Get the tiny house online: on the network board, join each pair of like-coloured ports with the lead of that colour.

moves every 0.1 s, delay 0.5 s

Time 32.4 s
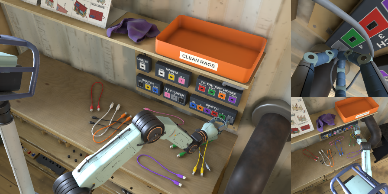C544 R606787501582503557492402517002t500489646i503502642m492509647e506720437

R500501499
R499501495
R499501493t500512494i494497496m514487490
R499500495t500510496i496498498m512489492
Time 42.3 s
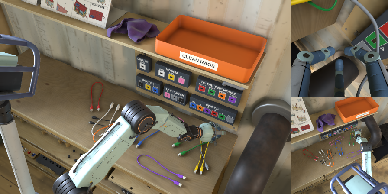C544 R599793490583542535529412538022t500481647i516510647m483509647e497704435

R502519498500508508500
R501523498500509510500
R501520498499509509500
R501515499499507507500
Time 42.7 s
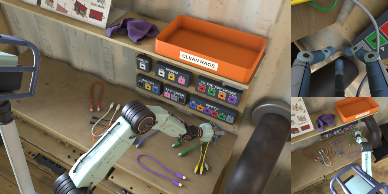C544 R599793490583542535529412538022t500481647i516510647m483509647e497704435

R500510500500505506500
R500509499500505505500
R501508499500505505500
R501507499500504505500
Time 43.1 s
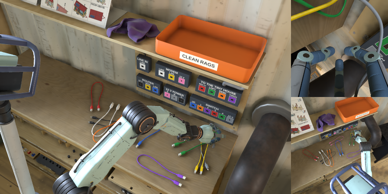C544 R600800489582550528540415535022t500481647i516510647m483509647e498708437

R500507499499504505500
R500507498499505505500
R500507499500505505500
R501505499500505504500
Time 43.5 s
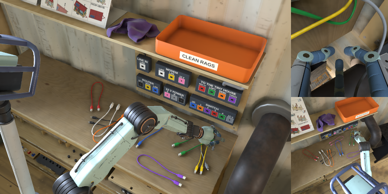C544 R600806488579558520551420531022t500481647i516510647m483509647e499711439

R501505499500505504500
R500505499500504505500
R500505498500504506500
R501504498500507507500
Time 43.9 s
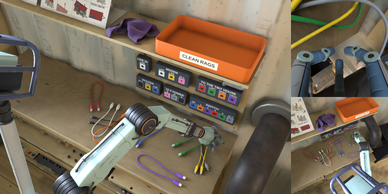C544 R600809488575564514559424528022t500481647i516510647m483509647e500713440

R501504498499508509500
R499503498499507510500
R498502496499506511500
R495500494498503512500
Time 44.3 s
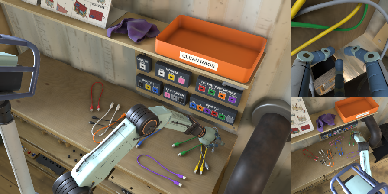C544 R600812487572569509566429524022t500481647i516510647m483509647e500716441

R491499492498501513500
R486498489498500514500
R483498487498500514500
R482497485498500513500
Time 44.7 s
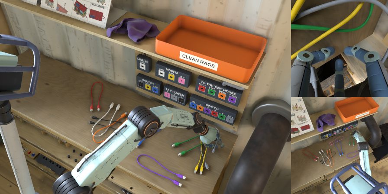C544 R600814486563578502576438517022t500481647i516510647m483509647e502719441

R481497486497500511500
R488499491497500506500
R496499497
hold
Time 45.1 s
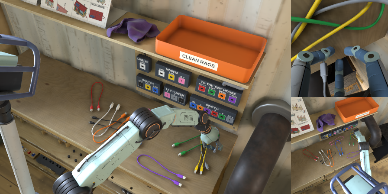C544 R596814483547588497587454516022t500481647i516510647m483509647e504719440

hold
hold
hold
R499489500501502499500t500497500i503502500m498502500
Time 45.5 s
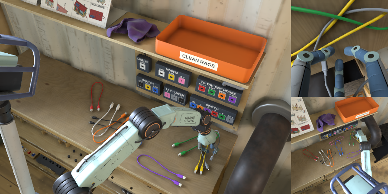C544 R589813477534594494593468518022t500481647i516510647m483509647e503716437

R496480499502506497500
R495481499503513493500
R495488500504519489500
R496491502505522487500m499500500
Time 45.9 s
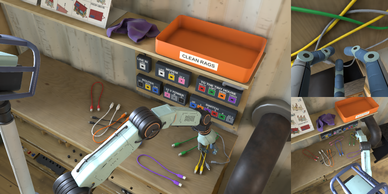C544 R588813477533594494593468518022t500481647i516510647m483509647e503716437

R496493501505523487500
R496494501506524487500
R496494500506524486500
R495495501505524486500
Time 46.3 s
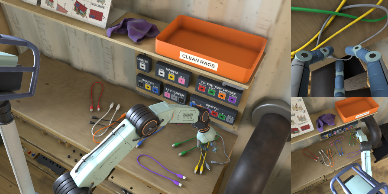C544 R587807476538592493593463507028t500478647i519511647m481511647e500710437

R496496501505524487500
R496496501506523487500
R495496501506523487500
R495497500505524487500
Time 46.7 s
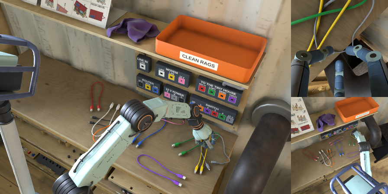C544 R586803477551585485580447473029t500478647i519512647m481511647e495707439

R495498500505524487500
R495498500505523487500
R494498500505523486500
R494499500505524486500
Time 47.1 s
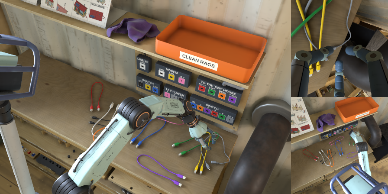C544 R584801477560575472554437444029t500478647i519512647m481511647e493708444

R494501499505523487500
R495502499506523487500
R495503499506523487500
R496505498505523487500
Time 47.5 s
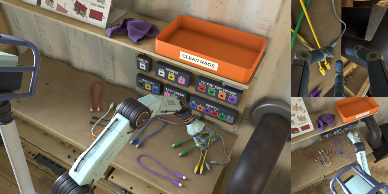C544 R582799476561567457518436425029t500478647i519512647m481511647e492714449

R497506497505523487500
R498507496505523487500
R499509494504520489500
R501514492502513493500
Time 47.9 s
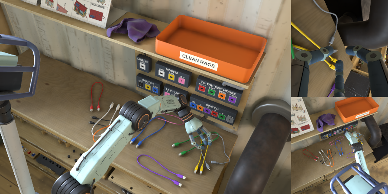C544 R579799475555559442477443421029t500478647i519512647m481511647e493724454

R502517490501506496500
R501512493
hold
hold
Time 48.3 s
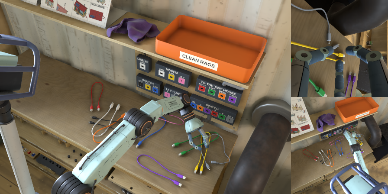C544 R577801474543555429441458431029t500478647i519512647m481511647e496739457

hold
R502508490500501500500t500503499i496497499m503498499
R505516480t500507497i491494496m508495496
R508519477500501500500t500503499i496497498m504498499
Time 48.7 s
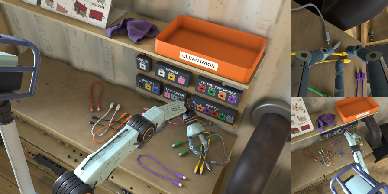C544 R578807470538554425430465438029t500478647i519512647m481511647e498747456

R509519480t500499501i502501501m499501501
R507516487
R503511494
R501506498
